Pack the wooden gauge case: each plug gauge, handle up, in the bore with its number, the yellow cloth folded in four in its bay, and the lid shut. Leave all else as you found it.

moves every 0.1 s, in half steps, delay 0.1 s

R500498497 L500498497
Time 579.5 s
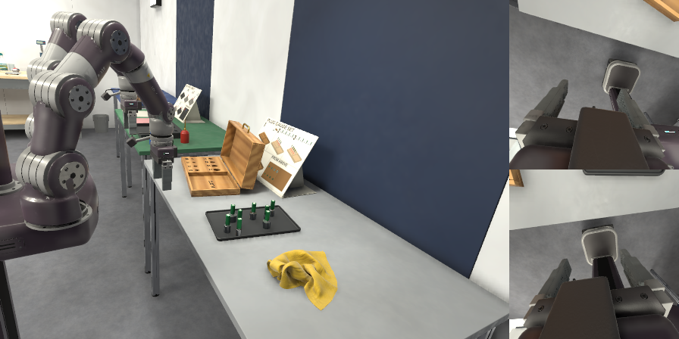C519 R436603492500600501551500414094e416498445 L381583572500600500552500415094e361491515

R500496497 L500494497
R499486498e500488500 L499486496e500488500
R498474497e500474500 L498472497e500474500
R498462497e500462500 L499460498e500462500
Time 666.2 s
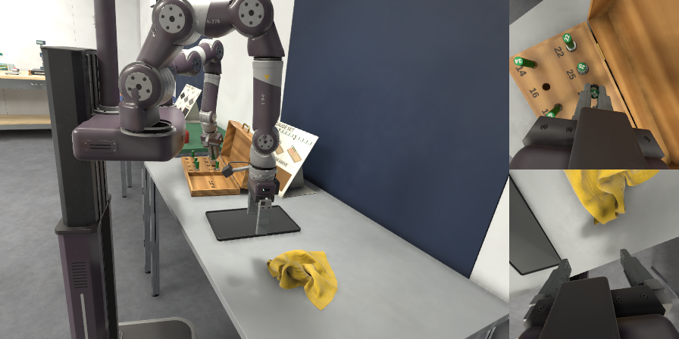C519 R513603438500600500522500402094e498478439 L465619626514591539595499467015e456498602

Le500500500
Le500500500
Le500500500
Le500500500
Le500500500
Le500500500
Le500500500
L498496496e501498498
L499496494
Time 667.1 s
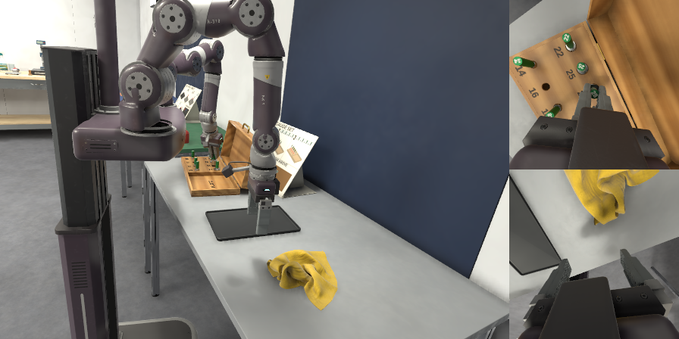C519 R514603438500600500522500402094e498478439 L465619625514591539595499467015e456498602

L499496494
Re499500502 Le496500488
hold
hold
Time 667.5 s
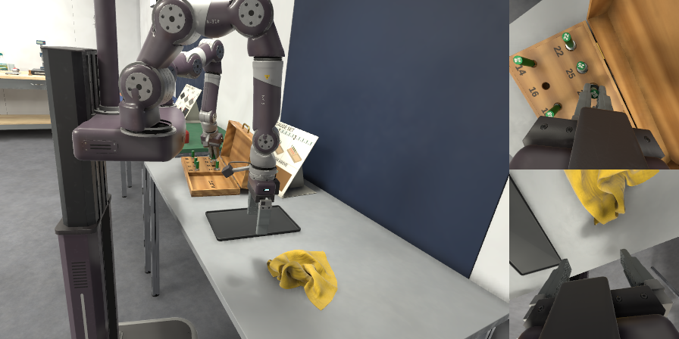C519 R513603438500600500522500402094e498478439 L465619625514591539595499467015e456497602

hold
L503500500
L504504501
L502506501
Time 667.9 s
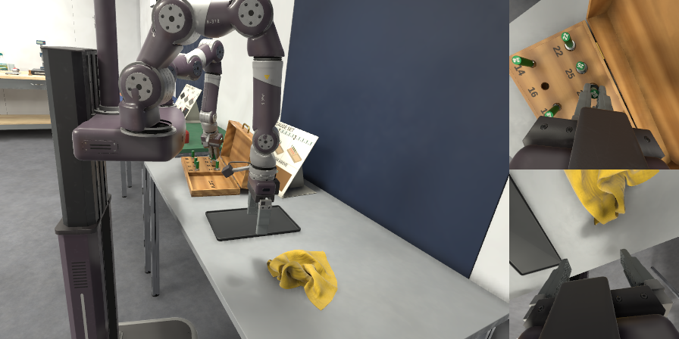C519 R513603438500600500522500402094e498478439 L465620625514591539595499467015e457498602

L500508500
L498508499
L498510499
L500512500
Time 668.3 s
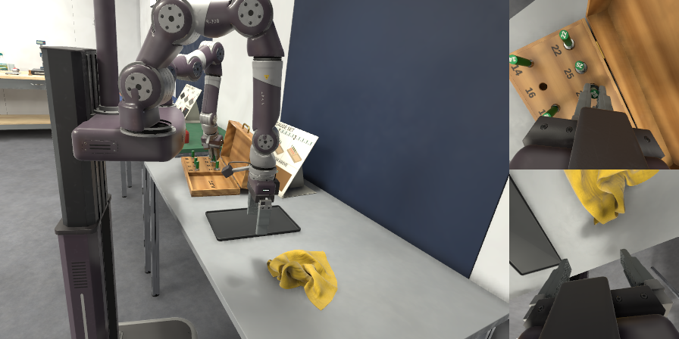C519 R513603438500600500522500402094e498478439 L465622625514591539595499467015e457500602

L500510500
L500508500
L500508500
L500508500
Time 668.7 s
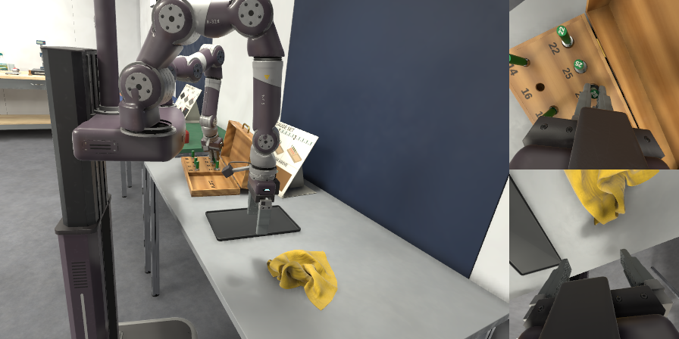C519 R513603438500600500522500402094e498478439 L465625625514591539595500467015e457502602

L500508500
L500506500
L500504500501500498500
hold
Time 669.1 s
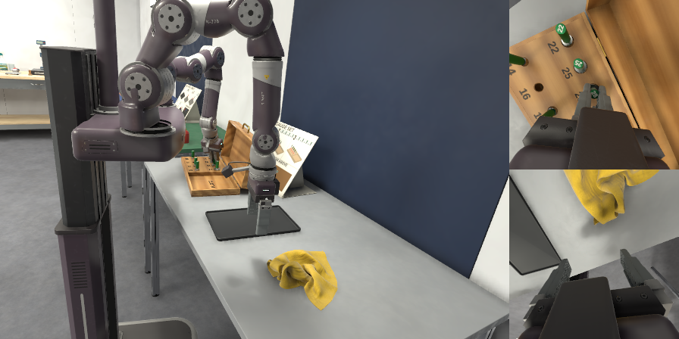C519 R513603438500600500522500402094e498478439 L465626625514591540595500468015e458504603

hold
L500498500500500500500
hold
hold
hold
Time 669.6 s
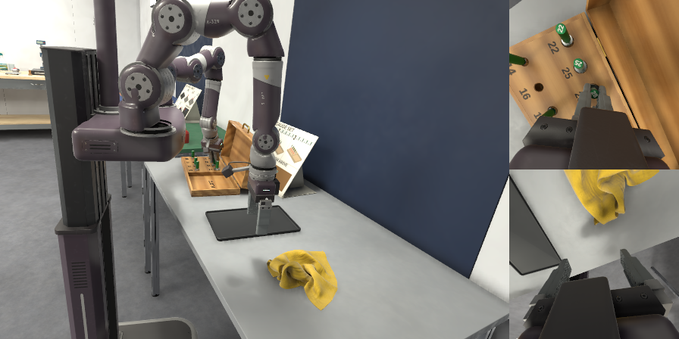C519 R513603438500600500522500402094e498478439 L466626625514591540595500468015e458504603

L498498499
L498498499500500500500
hold
hold
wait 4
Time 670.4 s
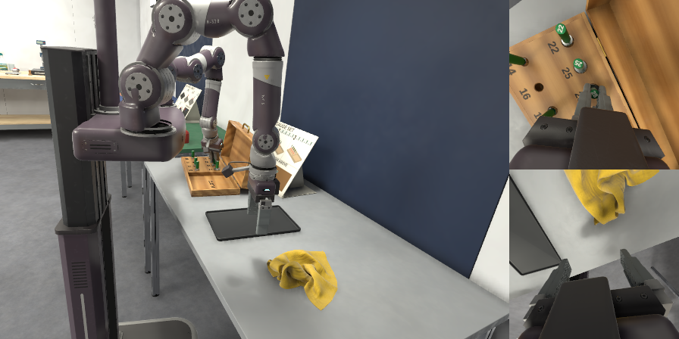C519 R513603438500600500522500402094e498478439 L466626625514591540595500468015e458504603

L498498499500500500515
hold
hold
hold
L498498496500500500503
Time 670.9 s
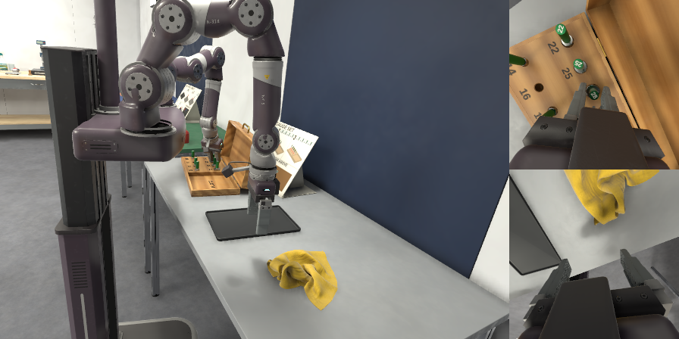C519 R513603438500600500522500402094e498478439 L466626625514591539595500468030e458504603

L498484499501500498500
L500460500501500498503
L507438483501506498500
L518428454500512500500
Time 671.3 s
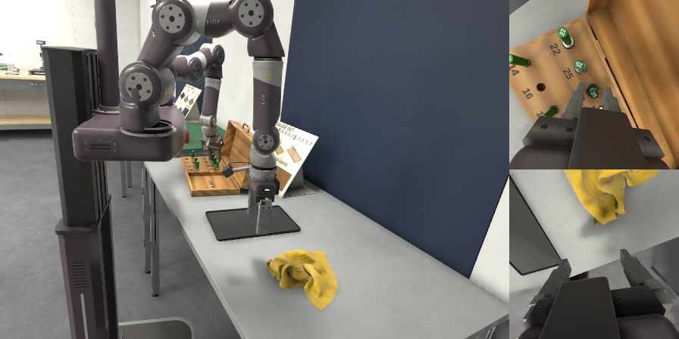C519 R514603438500600500522500402094e498478439 L466622625514591540595499468036e457500602

L528442422500522500500
L541472394500530500500
L546494379500534500500
L548502377498534499500
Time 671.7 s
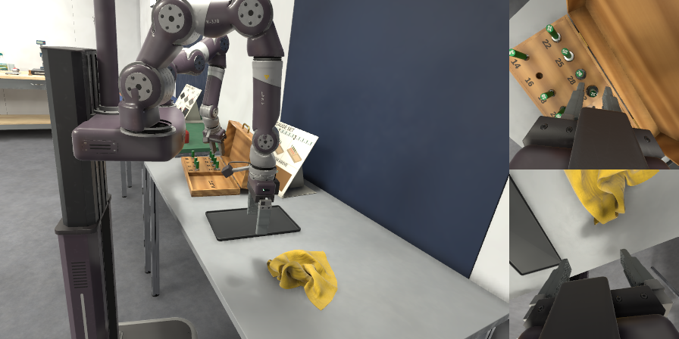C519 R513603438500600500522500402094e498478439 L471611611520590538589500454036e464490594

L548502377498534499500e585518425
L550502376498536499500
L552502375500536500500
L553502376500536500500
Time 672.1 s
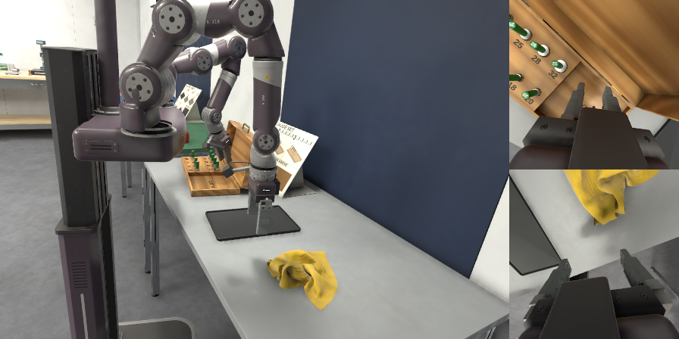C519 R514603438500600500522500402094e498478439 L482612585528591532575500434036e482493578

L555502377498536499500
L557502381498536499500
L559502382498536499500
L560502381498536499500
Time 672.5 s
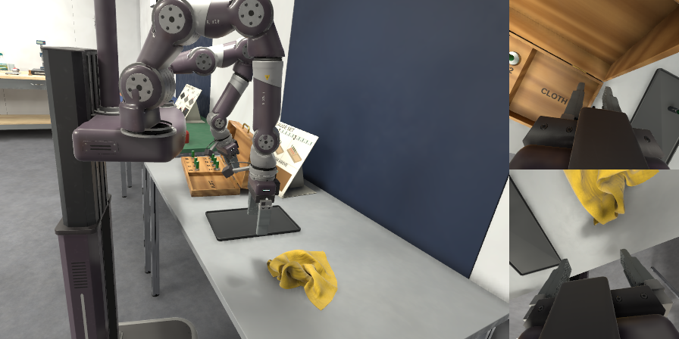C519 R514603438500600500522500402094e498478439 L494612560535590524556500417036e494494551

L561502382498536499500
L561502382498534499500
L563502383498534499500
L565502384498536499500
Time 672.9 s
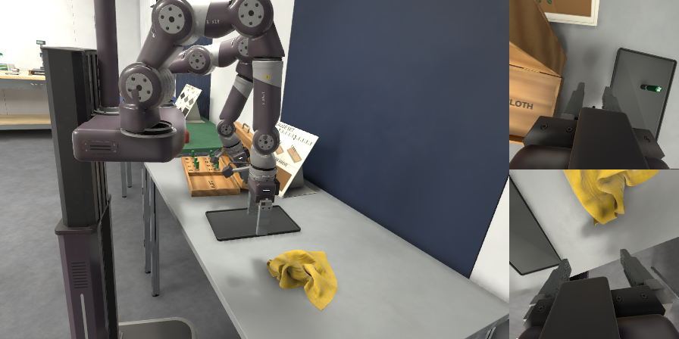C519 R514603438500600500522500402094e498478439 L507613535540590515534500406036e495493525

L564502388500536500500
L561504393499534502500
L549510413497526500500
L533518443498518499500
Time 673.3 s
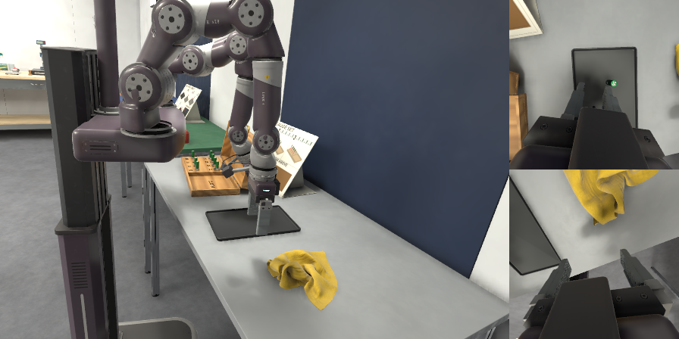C519 R514603438500600500522500402094e498478439 L520614512542590505510501401036e491492510

L516516470498510499500
L506508487
hold
hold
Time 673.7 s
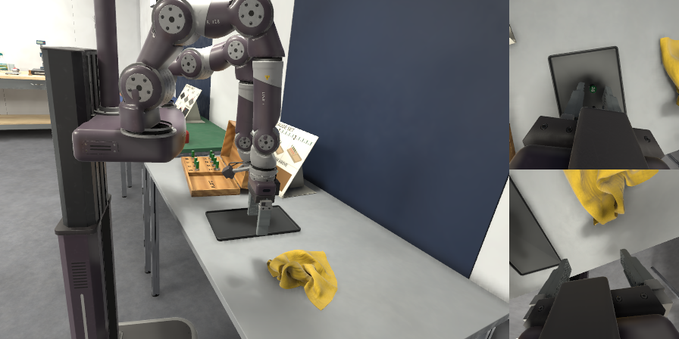C519 R514603438500600500522500402094e498478439 L525617504543590501502500400036e491496506

hold
hold
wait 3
L497498505
hold
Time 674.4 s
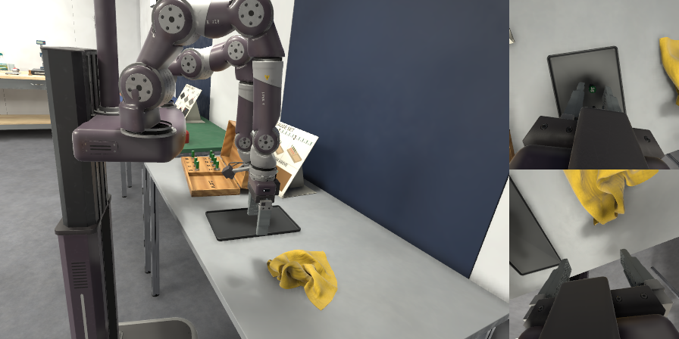C519 R514603438500600500522500402094e498478439 L525617503543590501502500400036e491496506

hold
L499502502
L498522503
L496544502
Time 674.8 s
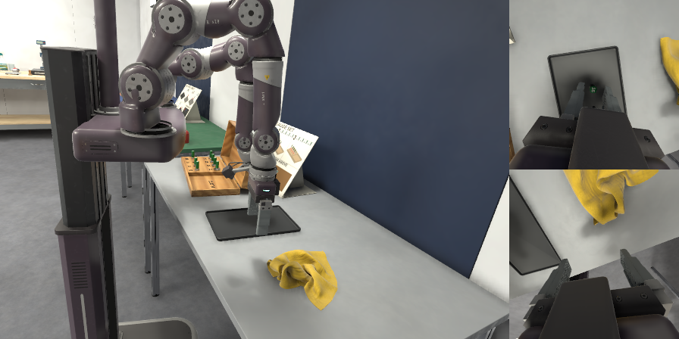C519 R514603438500600500522500402094e498478439 L525617504543590501502500400036e492496507

L496552502
L496548502500500500464
L497528500
hold
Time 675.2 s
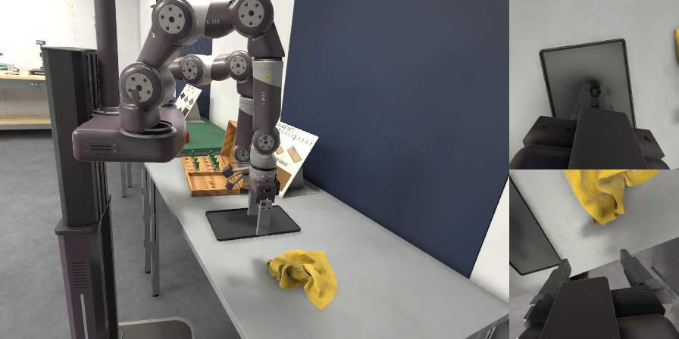C519 R514603438500600500522500402094e498478439 L525627504543590501502500400015e494506506

hold
hold
hold
L496500502
L496476502
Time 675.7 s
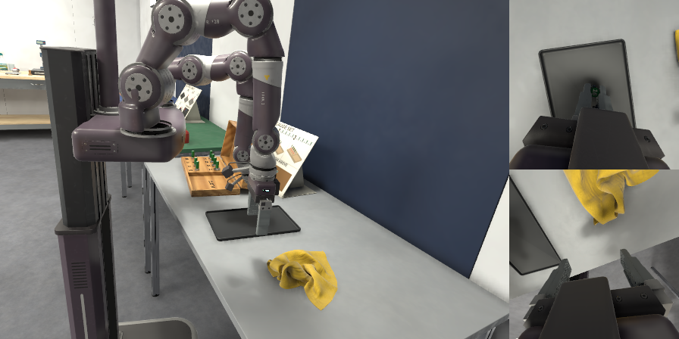C519 R514603438500600500522500402094e498478439 L525627504544590501502500400014e494507506

L495444504
L491406509
L482390522500496500500
L460418557500488500500
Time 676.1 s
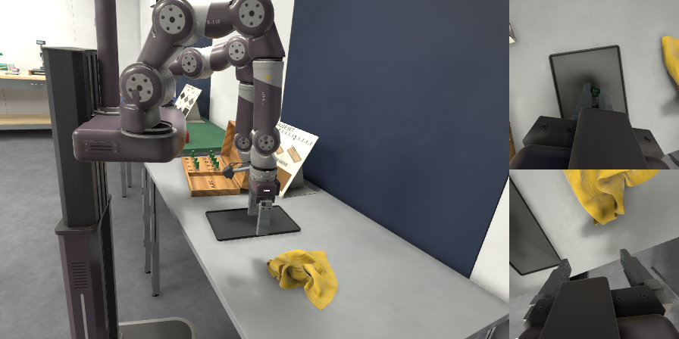C519 R514603438500600500522500402094e498478439 L524614505543590501502500400014e492496507

L438460595500482500500
L425488613500478500500
L423496617500476500500
L420498617502476501500
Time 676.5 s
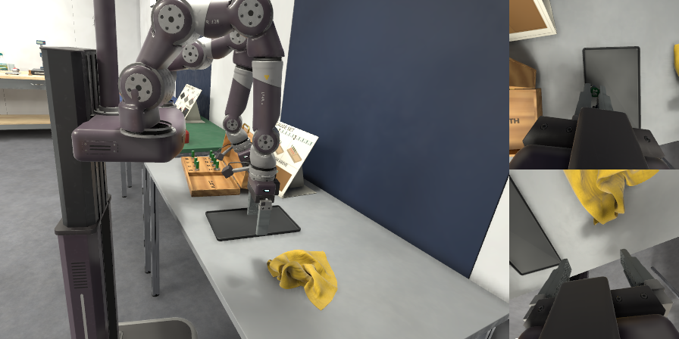C519 R514603438500600500522500402094e498478439 L512606524542590505515499401014e490485518

L420498617502476501500
L418498616501476498500
L418498616501476498500
L418498616502476501500
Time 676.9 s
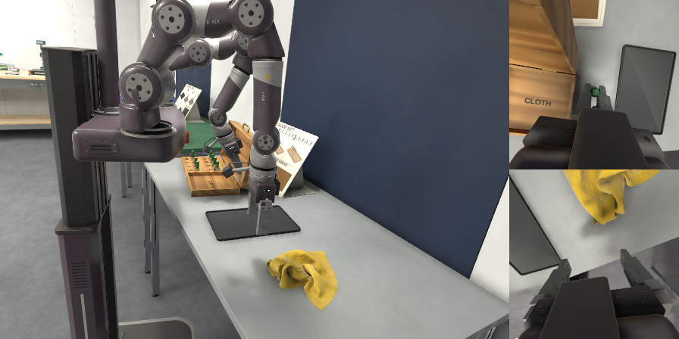C519 R514603438500600500522500402094e498478439 L496606548541590512531499405014e493488540

L418500616502476501500
L419500614500476500500
L420498613500478500500
L419498614502476501500
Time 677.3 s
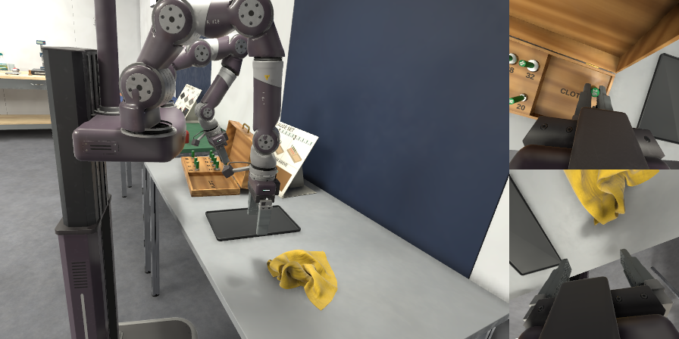C519 R514603438500600500522500402094e498478439 L480606572538590518546498411014e482491574

L419498614502476501500
L419498614502476501500
L420496613502476501500
L420496613502476501500
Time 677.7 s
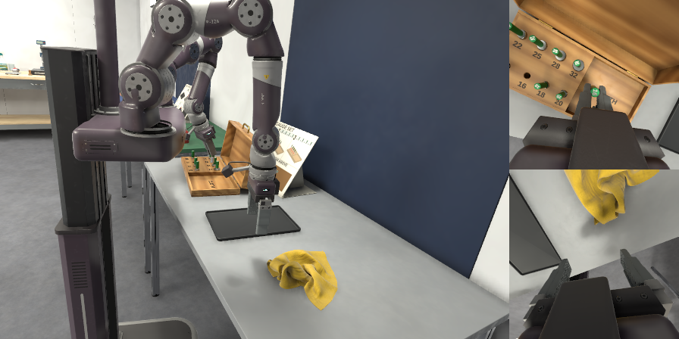C519 R513603438500600500522500402094e498478439 L463607597535590525560499420014e455489599

L420496613500476500500
L420498613500476500500
L423504609502478501500
L438526588502482501500
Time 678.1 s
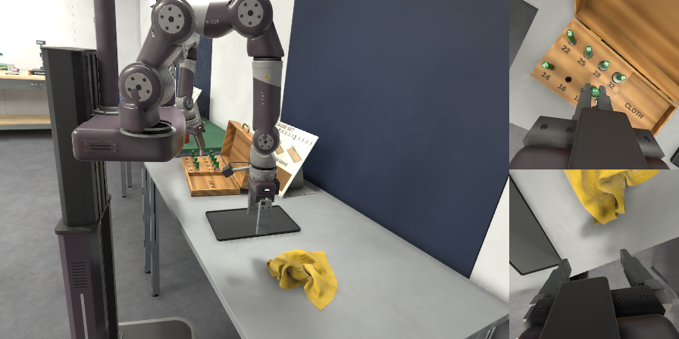C519 R513603438500600500522500402094e498478439 L447607620531590530572498431014e431485605

L456548562502486501500
L476558530
L491552509
L498530499
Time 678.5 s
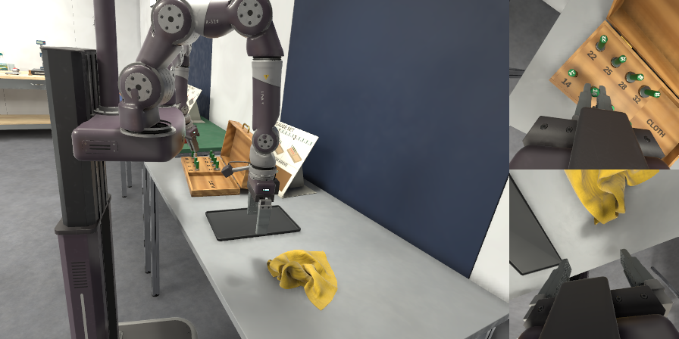C519 R513603438500600500522500402094e498478439 L439617631528590532577499437014e423494610

L500508497
hold
hold
L498498499
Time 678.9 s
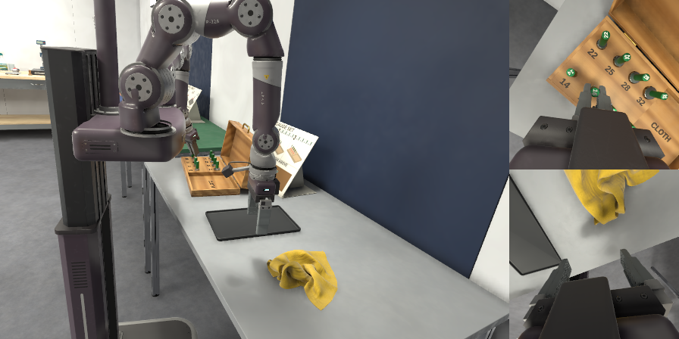C519 R513603438500600500522500402094e498478439 L439620631527590533578499437014e423498611

hold
Le502498490
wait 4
L501496496
hold
Le504498488
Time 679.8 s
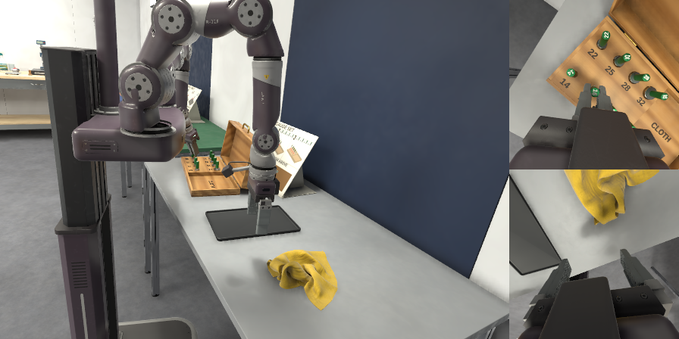C519 R513603438500600500522500402094e498478439 L439620631528590533578499437014e423498611

L498498496
hold
hold
L495500497
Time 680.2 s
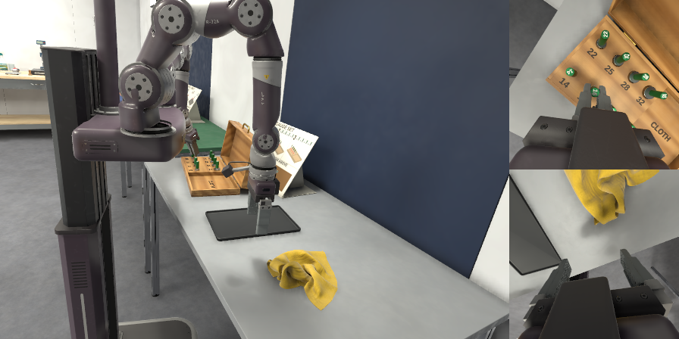C519 R513603438500600500522500402094e498478439 L439620631528590533578499437014e423498611

L493502495
L493504495
L497508498
L500510497
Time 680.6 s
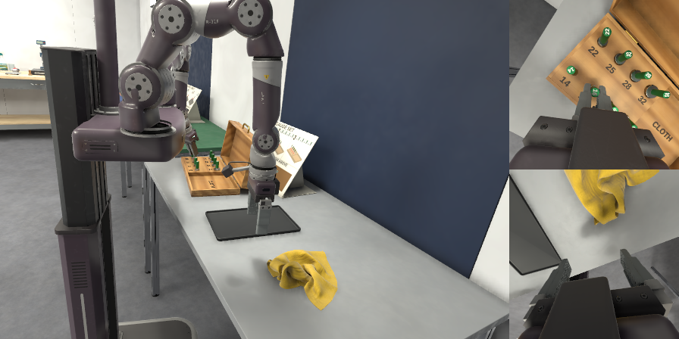C519 R513603438500600500522500402094e498478439 L438621631528590533578499437014e422499611

L500510497
L500510497
L500510497
L500508497
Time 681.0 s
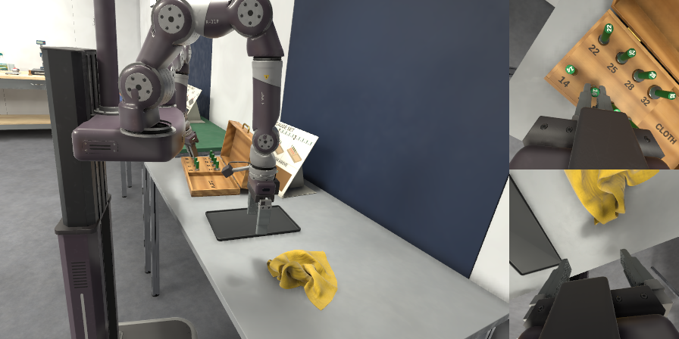C519 R513603438500600500522500402094e498478439 L438623631527590533578499437014e422502612

L500508497500500500500
L500510497
L500510497
hold
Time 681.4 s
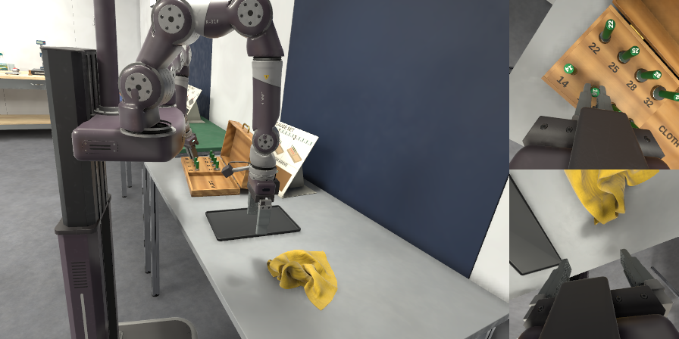C519 R513603438500600500522500402094e498478439 L438626631527590533578499437014e422504612

L500498497
hold
hold
hold
hold
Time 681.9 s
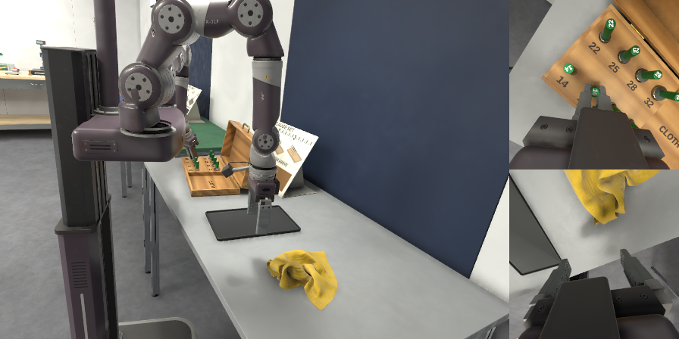C519 R513603438500600500522500402094e498478439 L438626631527590533578499437014e422504613

hold
R498500520500500500490 L500498497500500500516
R495500548500500500471 L500494497
R493500576 L500470500
R492498595500500500483 L502444497
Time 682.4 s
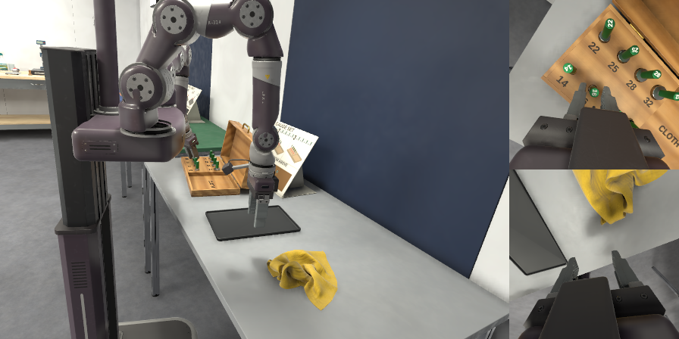C519 R513603445500600500522500402065e498478443 L438625630527591533578500437030e422504613

R492498602 L513422475498504503500
R491500596500500500492 L529418449497510505500
R493500576 L549440420494518508500
R496500554503500500500 L563472397492522511503
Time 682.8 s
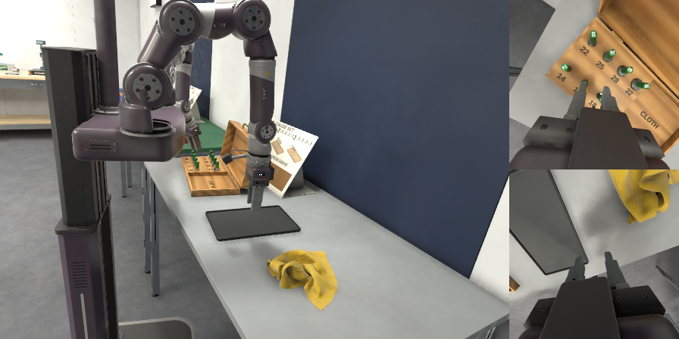C519 R511603466500600499522499403040e496478459 L443610624526592530575501434030e426490608

R498500528 L571488386491524513500
L569492385491524513500
L569492385492524514500
L567492384492524514500
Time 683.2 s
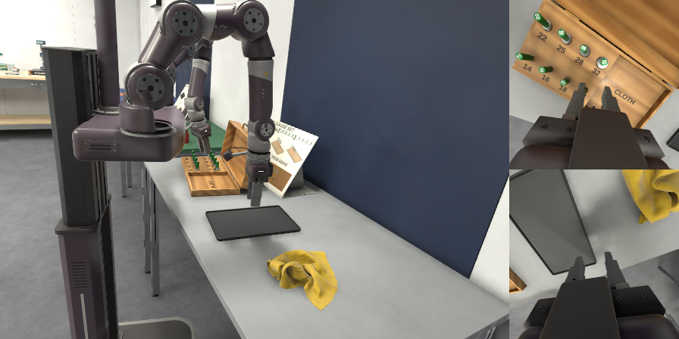C519 R511604471500600500522500402040e495479464 L457608601521596521563503422033e446484600

L567492384491524513500
L568490386489524512504
L568490386488524511500
L569490385489524509500
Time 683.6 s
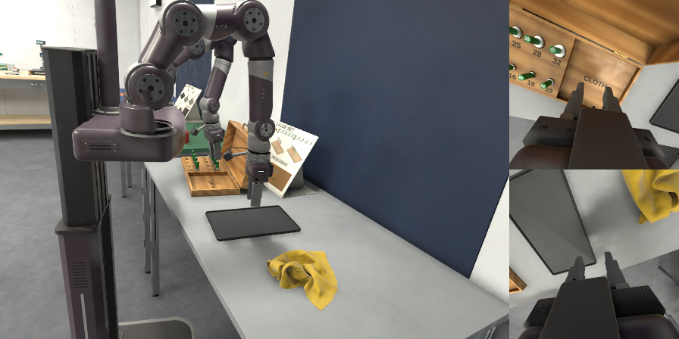C519 R511604471500600500522500402040e495479464 L472606578514598512548504412037e471481581

L568492386488524511500
L568492386488524511500
L566492392491524513500
L560492401494522513503
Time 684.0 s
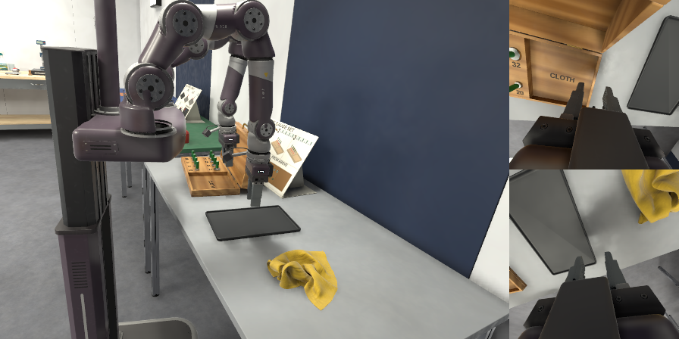C519 R511604471500600500522500402040e495479464 L487605554507600503533501405037e484478556

L548492421496516509500
R497498500 L534494445497512505500
L517496473498506503500
hold
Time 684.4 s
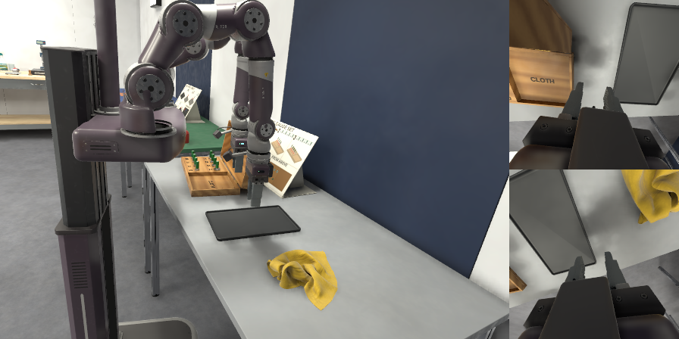C519 R511604471500600500522500402040e495479464 L496604539500600500522500402040e487477539

L503496500
hold
hold
hold
hold
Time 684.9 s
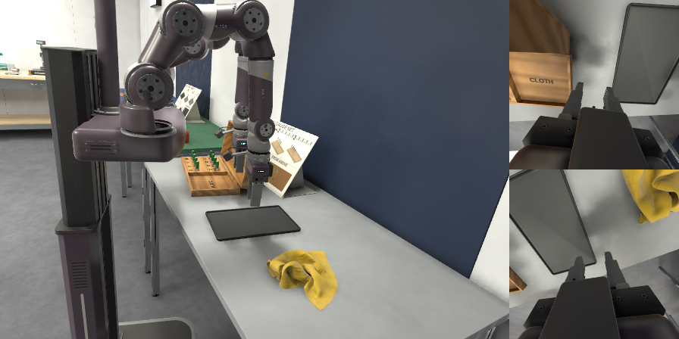C519 R511604471500600500522500402040e495479464 L496603539500600500522500402040e487477538

hold
R498498499 L497500500
R500500497
L497500500
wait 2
